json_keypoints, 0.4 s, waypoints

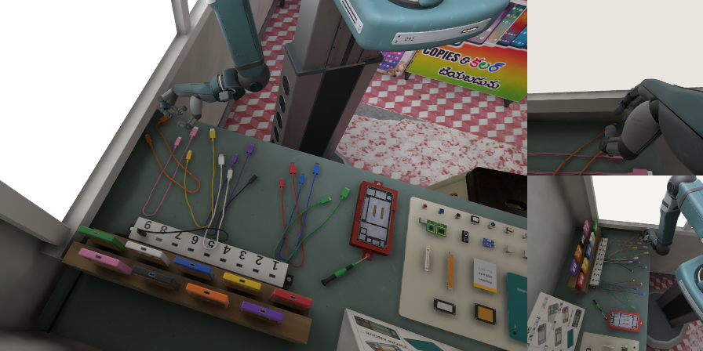R 32 -491 897, 42 -62 -66, -75 -65 14, 13, tips 18 27 107, 17 67 108, 6 43 74. Base. Camera 552 -460 1599, -41 19 -89, 28 96 7
{"arm": {"points": [-18.3, -416.2, 976.1, 43.8, -480.3, 894.3, 19.4, -501.5, 898.9], "thumb": [17.7, 27.4, 106.6], "index": [17.3, 67.1, 108.2], "middle": [6.2, 43.0, 73.9]}, "base": [0.0, 0.0, 0.000]}

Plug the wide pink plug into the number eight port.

{"arm": {"points": [-52.8, -398.9, 977.7, 0.0, -460.9, 888.0, -25.3, -481.1, 893.1], "thumb": [17.6, 26.5, 107.3], "index": [17.2, 67.1, 108.1], "middle": [6.3, 43.1, 73.5]}, "base": [0.1, 0.0, 0.000]}
